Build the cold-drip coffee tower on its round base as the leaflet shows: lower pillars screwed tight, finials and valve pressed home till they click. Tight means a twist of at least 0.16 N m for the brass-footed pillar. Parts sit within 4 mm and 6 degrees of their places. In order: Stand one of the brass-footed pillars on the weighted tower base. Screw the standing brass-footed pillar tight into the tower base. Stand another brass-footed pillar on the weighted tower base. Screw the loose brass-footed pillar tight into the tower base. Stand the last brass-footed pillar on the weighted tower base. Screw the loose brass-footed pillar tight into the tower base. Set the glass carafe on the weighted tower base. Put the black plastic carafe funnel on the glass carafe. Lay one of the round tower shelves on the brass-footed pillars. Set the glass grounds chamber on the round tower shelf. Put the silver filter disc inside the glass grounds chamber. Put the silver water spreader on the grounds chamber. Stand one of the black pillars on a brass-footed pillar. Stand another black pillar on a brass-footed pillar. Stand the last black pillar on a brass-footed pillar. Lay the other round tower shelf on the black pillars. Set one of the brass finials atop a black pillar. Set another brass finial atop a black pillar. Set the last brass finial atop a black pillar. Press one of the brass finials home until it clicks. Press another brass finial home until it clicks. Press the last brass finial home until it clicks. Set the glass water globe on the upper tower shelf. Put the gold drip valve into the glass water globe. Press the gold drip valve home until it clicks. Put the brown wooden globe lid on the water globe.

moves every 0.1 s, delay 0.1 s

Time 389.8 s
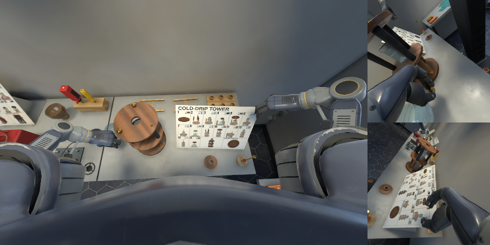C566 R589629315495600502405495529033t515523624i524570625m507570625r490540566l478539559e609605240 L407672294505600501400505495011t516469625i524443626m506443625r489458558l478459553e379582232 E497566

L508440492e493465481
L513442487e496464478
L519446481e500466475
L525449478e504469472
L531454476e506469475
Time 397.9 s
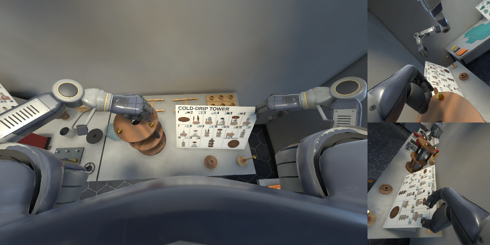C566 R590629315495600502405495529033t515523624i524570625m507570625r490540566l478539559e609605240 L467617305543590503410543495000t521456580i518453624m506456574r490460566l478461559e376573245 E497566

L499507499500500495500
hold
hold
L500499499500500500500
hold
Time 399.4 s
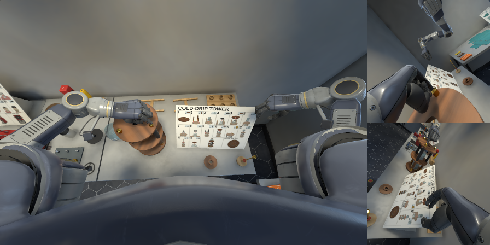C566 R589629315495600502405495529033t515523624i524570625m507570625r490540566l478539559e608605240 L466623305550587503414550496000t521456580i517451625m506456574r490460566l478461559e377580243 E497566

L499509499i500502499
L499511499e501502502
L499512499i500505499e500501501
Li500503499
Li500504499
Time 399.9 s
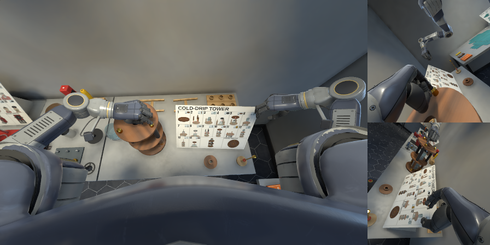C566 R589630316495600502405495529033t515523624i524570625m507570625r490540566l478539559e608605240 L466624305551586503414551496000t521456580i516447626m506456574r490460566l478461559e378580243 E497566

Li501508498
Li501510497
hold
Li501509497
L500509501i501510497
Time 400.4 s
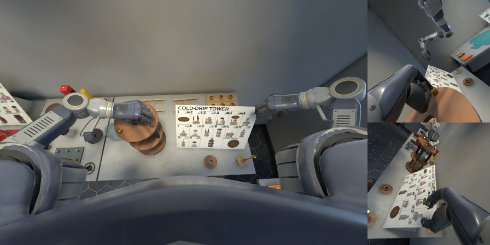C566 R589630316495600502405495529033t515523624i524570625m507570625r490540566l478539559e608605240 L466624305551586503414551496000t521456580i517449626m506456574r490460566l478461559e377580243 E497566

L500501501
L500494500i502510496
L500488500
L501486499i501505498
L501491497i500499500
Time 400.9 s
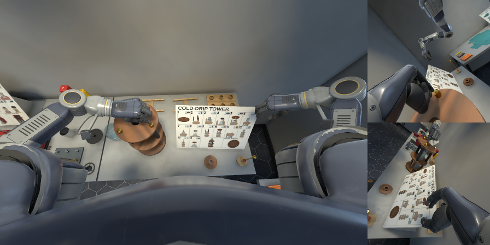C566 R589629315495600502405495529033t515523624i524570625m507570625r490540566l478539559e608605240 L467620305550587502413550496000t521457580i518457623m506456574r490460566l478461559e377578243 E497566

hold
hold
Li499498501
L499497501e498495502
L497491502
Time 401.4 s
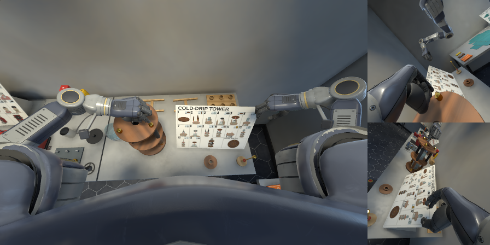C566 R589629315495600502405495529033t515523624i524570625m507570625r490540566l478539559e608605240 L466618305550587503413550496000t521456580i518455624m506456574r490460566l478461559e376577243 E497566

L493486506i500498501
L484485516i500498501
L475487526e499494515
L468494535e500496521
L465500539e504508524
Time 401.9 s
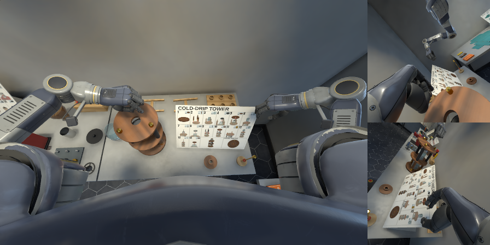C566 R589629315495600502405495529033t515523624i524570625m507570625r490540566l478539559e608605240 L456612317550587503413550496000t521456580i518453624m506456574r490460566l478461559e376574249 E497566

L468507535e506514522
L475512526
L485515515
L494514505
L498508500
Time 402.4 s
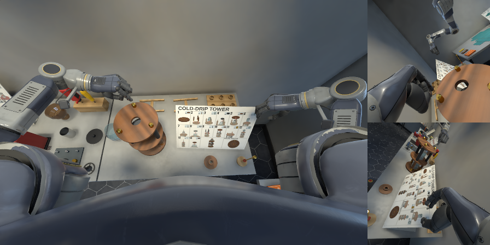C566 R589629315495600502405495529033t515523624i524570625m507570625r490540566l478539559e608605239 L445618329550586502414550496000t521456580i518453624m506456574r490460566l478461559e379579257 E497566

hold
hold
L501502499
L501505499
L500506499
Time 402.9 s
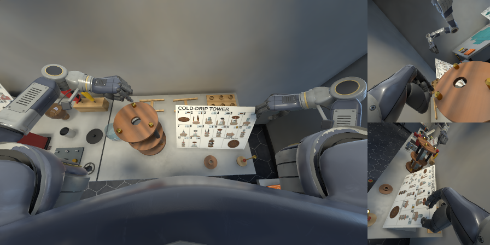C566 R589629315495600502405495529033t515523624i524570625m507570625r490540566l478539559e608605240 L445620329550587503413550496000t521456580i518453624m506456574r490460566l478461559e379580257 E497566

L500506499
L500506498
L500506499
L499505499
L500506499e500499501
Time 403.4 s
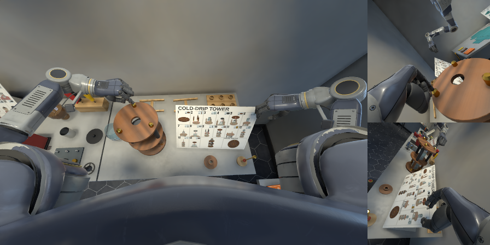C566 R589629315495600502405495529033t515523624i524570625m507570625r490540566l478539559e608605240 L445623329550587503414550496000t521456580i518453624m506456574r490460566l478461559e379582257 E497566

L500507499500500500500i499499500
L499509499
L499511499
L499512499i500499500
L500512499
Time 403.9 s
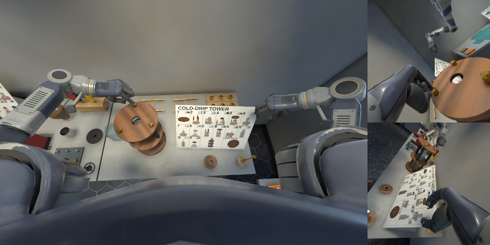C566 R589630316495600502405495529033t515523624i524570625m507570625r490540566l478539559e608605240 L444624330551586503414551496000t521456580i517450625m506456574r490460566l478461559e379582258 E497566

hold
L500512500i500501500
hold
Li500503499
Li501506498
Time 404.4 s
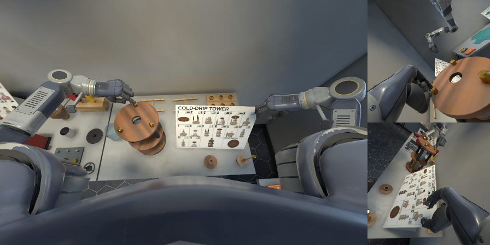C566 R589630316495600502405495529033t515523624i524570625m507570625r490540566l478539559e608605240 L444624330551586503414551496000t521456580i516445627m506456574r490460566l478461559e380583258 E497566

Li501510497
L501505499i502512496
L501497499i502513496
L501491500
L501485500i501507497e497491501
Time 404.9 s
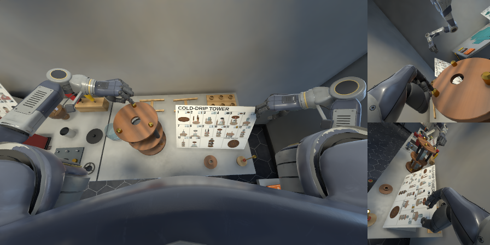C566 R589629315495600502405495529033t515523624i524570625m507570625r490540566l478539559e608605240 L445622329550587502414550496000t521456580i518455623m506456574r490460566l478461559e379582257 E497566

L500486499i500501500e497491501
L500493497i499497501
Li499494502
hold
hold
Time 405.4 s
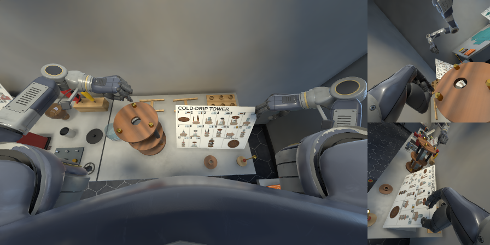C566 R589629315495600502405495529033t515523624i524570625m507570625r490540566l478539559e608605240 L445619329550587503414550496000t521456580i517453624m506456574r490460566l478461559e379579257 E497566

L499496498
L498488495500501500500
L495484484500504500500
L491485471500507500500e495491484
L487490459500510500500e495491477
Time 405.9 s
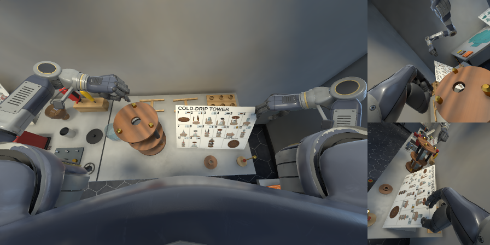C566 R589629315495600502405495529033t515523624i524570625m507570625r490540566l478539559e608605239 L442613323550587500413550501000t521456580i517452624m506456574r490460566l478461559e377577252 E497566

L485496450500512500500e496493472
L485503451500512500500e498497472
L487509458500511500500e500500477
L491513470499508500500e501502485
L495516483499505500500
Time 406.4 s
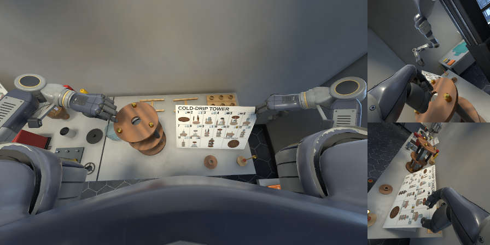C566 R589629315495600502405495529033t515523624i524570625m507570625r490540566l478539559e609605240 L435615300549587491415550517000t521456580i517452624m506456574r490460566l478461559e376575239 E497566

L498513493
hold
L500501498500500500500
hold
hold
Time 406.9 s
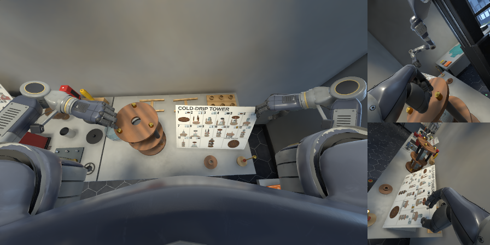C566 R589629315495600502405495529033t515523624i524570625m507570625r490540566l478539559e609605240 L435619298549587489415550518000t521456580i517452624m506456574r490460566l478461559e377577238 E497566

hold
L500502500
L500505500
L500507499
L500506499
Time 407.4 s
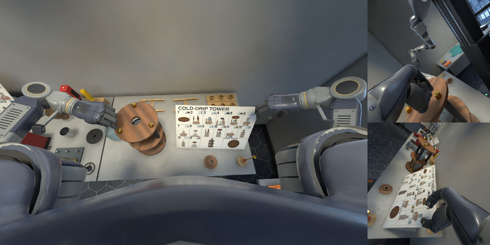C566 R589629315495600502405495529033t515523624i524570625m507570625r490540566l478539559e608605240 L435621298549587489415550518000t521456580i517452624m506456574r490460566l478461559e377578239 E497566

L500505499
L500506499
L500506499
L500506499i499497501
L499507499i499497501e500500502
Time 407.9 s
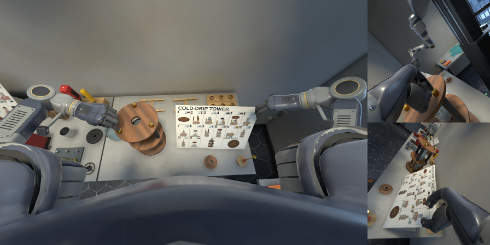C566 R589629315495600502405495529033t515523624i524570625m507570625r490540566l478539559e608605240 L435623299549586489416550518000t521456580i517451625m506456574r490460566l478461559e378580239 E497566

L499509499i499497501
L500510499
L500511499i500501500
L501511499i501503499
Li501505499
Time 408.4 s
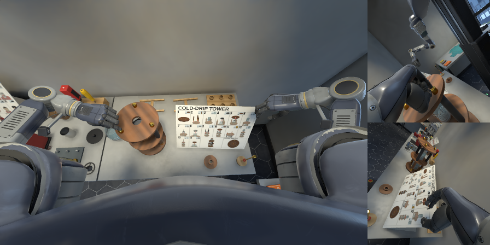C566 R589630316495600502405495529033t515523624i524570625m507570625r490540566l478539559e608605240 L434624299550586490416551518000t521456580i516445627m506456574r490460566l478461559e378580240 E497566

L502511500i501506498
Li501508498
hold
L501510499i501509497
L501503499i502510497
L502495499i502511496
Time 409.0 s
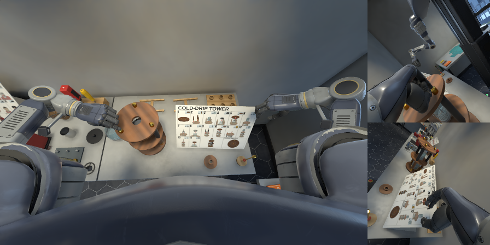C566 R589630316495600502405495529033t515523624i524570625m507570625r490540566l478539559e608605240 L434624299550586490416551518000t521456580i516447626m506456574r490460566l478461559e377580240 E497566

L502489499i502510496e498493498
L501485498i501509496e497490499
L500489497i500500501
Li499497502
L500499499i499495502
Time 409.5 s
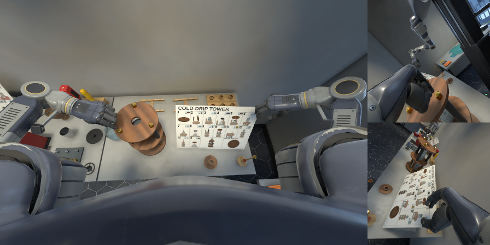C566 R589629315495600502405495529033t515523624i524570625m507570625r490540566l478539559e609605240 L435619298549587489415550518000t521456580i518459622m506456574r490460566l478461559e377577238 E497566

Li499496502
L500498500i499496501
L500491499i500498501
L500484498i500499501
L500481498
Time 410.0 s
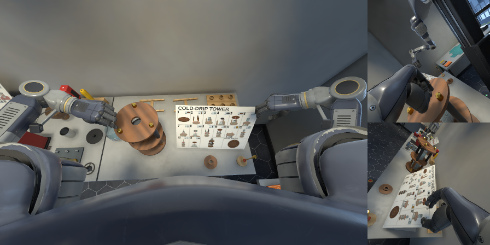C566 R589629315495600502405495529033t515523624i524570625m507570625r490540566l478539559e609605240 L435617298549587489415550518000t521456580i517453624m506456574r490460566l478461559e377576238 E497566

L501482498e497489500
L501489499e498493501
hold
L500500499
hold
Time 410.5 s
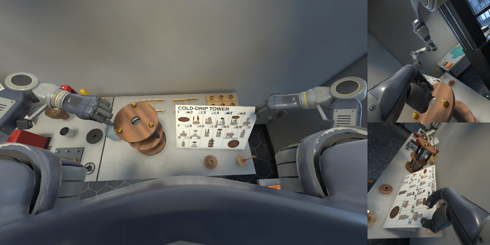C566 R589629315495600502405495529033t515523624i524570625m507570625r490540566l478539559e609605240 L435610298549587489415550518000t521456580i518454624m506456574r490460566l478461559e376573238 E497566

hold
hold
hold
L500499498
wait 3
Lt499500503i499494502m500500501
Lt497503519i497473505m500497511r500500506l500500501
Lt496524538i497441498m498473534r498491529l500501515
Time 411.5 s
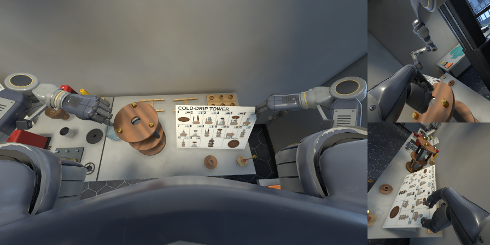C566 R589629315495600502405495529033t515523624i524570625m507570625r490540566l478539559e609605240 L435610298549587489415550518000t521456582i517451625m506456575r490460566l478461559e376573238 E497566

Lt496554537i502433488m498436538r496453548l496479541
Lt496576509i506442479m498421522r494424537l491438540
Lt498561490i504470483m499441502r498420511l492414508
Lt497532486i504485489m501472494r502454494l494433485
Lt499513490m501489495r503482493l499468479
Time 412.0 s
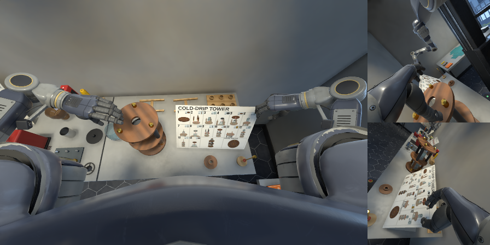C566 R589629315495600502405495529033t515523624i524570625m507570625r490540566l478539559e609605240 L435610298549587489415550518096t516530613i519373610m503377612r485382612l469392599e376573238 E497566

Lt500503496r501492495l500492491
Lm500496498
L498497500500499501500t501494506i500511509m500508508r500507506l503506507
L494492502501499503500t500488510i500514511m500511510r500512509l503509510
L485490507501497506500i500509507m500512510r500512509
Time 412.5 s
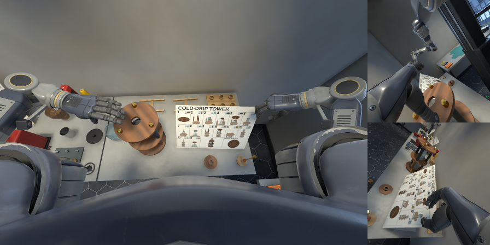C566 R589629315495600502405495529033t515523624i524570625m507570625r490540566l478539559e609605240 L434609298548587490415549518096t515533610i521374612m504374612r487374609l470378587e376571238 E497566

L474493514502494510500t500491506i500506504m500506504r500505504e496480502
L464502519502493514500t500500501i500504502m500501500r500502502l500503503e496478505
L458512522502492517500t500502498i500506503m500501499e497483508
L458522523502491517500t500503498i500501500m500501501e499492509
L462532521502492516500t500499499e499496511
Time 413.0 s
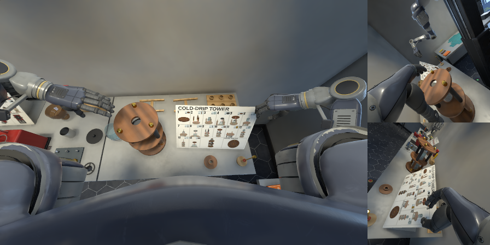C566 R589629315495600502405495529033t515523624i524570625m507570625r490540566l478539559e608605240 L416611308527596497404527508096t515526616i521386619m504382618r487383616l472386595e374563241 E497566

L467541518501493514500t500497502i500498499m500499500e500503512
L473547515501494512500t500496502i500502501m500501500e501511513
L479551511501496509500t500500501i499500500e503517511
L485555507500497507500t500499501e504521512
L490556505500497505500i500498499e506525511
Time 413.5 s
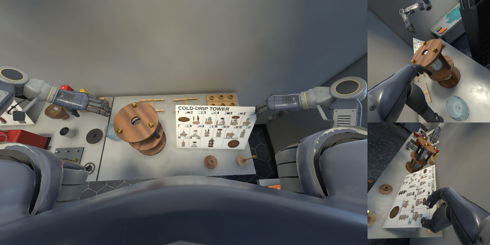C566 R589629315495600502405495529033t515523624i524570625m507570625r490540566l478539559e608605240 L400636317506600500400506497096t515523617i521385619m504383619r487383616l472386595e375570248 E497566

L493556503501498504500t500499500e507526512
L497554501e509527511
L499548499e509525512
L501539499
L500528499
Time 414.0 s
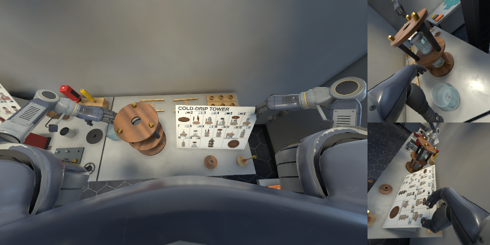C566 R589629315495600502405495529033t515523624i524570625m507570625r490540566l478539559e609605240 L397665319502600500400502495096t515522617i521384618m504384619r487383616l472386595e380583254 E497566

L500517499
L500507499
hold
hold
hold
hold
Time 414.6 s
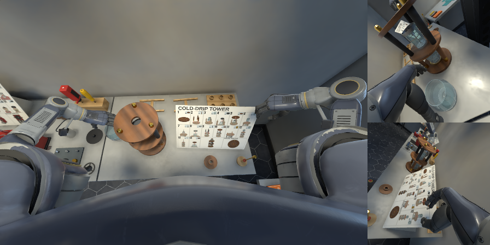C566 R589629315495600502405495529033t515523624i524570625m507570625r490540566l478539559e608605240 L397672319501600501400501495096t515522617i521384618m504384619r487383616l472386595e381586255 E497566

L501498500
hold
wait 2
L500502499
L499506499
L500513499
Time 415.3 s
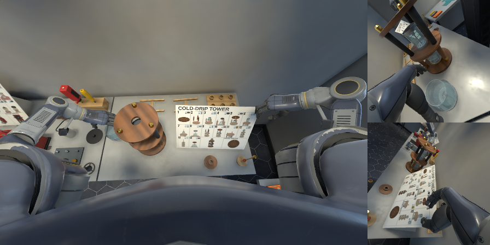C566 R589629315495600502405495529033t515523624i524570625m507570625r490540566l478539559e608605240 L397672319501600501400501495096t515522617i521384618m504384619r487383616l472386595e381587255 E497566

L500520499
L500526499e508511512
L500528499
L500524499
L500517499
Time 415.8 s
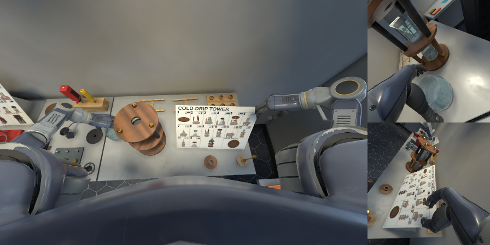C566 R589629315495600502405495529033t515523624i524570625m507570625r490540566l478539559e608605240 L397685319502600500400502495096t515522617i521384618m504384619r487383616l472386595e386593260 E497566

L500508499
hold
hold
Lt500496503i500504503m500504503r500505503l500504503
Lt500495503i500505503l500505504
